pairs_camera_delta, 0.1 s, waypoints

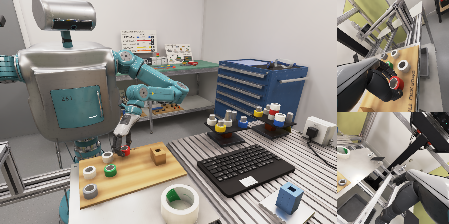R -435 -46 412, 0 92 38, 43 34 -84, 96, tips 15 -12 123, 21 106 124, 4 106 125. L -168 143 730, 0 93 38, 34 -36 87, 34, tips 15 -22 124, 24 -70 125, 6 -71 125. Camera 453, 0 -92 -38

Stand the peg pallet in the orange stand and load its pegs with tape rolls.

R: position x=+0 y=-1 z=+0 | L: position x=+47 y=-51 z=-4 grip=-16 thumb thumb_x=+1 thumb_y=-12 thumb_z=-3 index index_x=-1 index_y=+8 index_z=-1 middle middle_x=+0 middle_y=+8 middle_z=-2
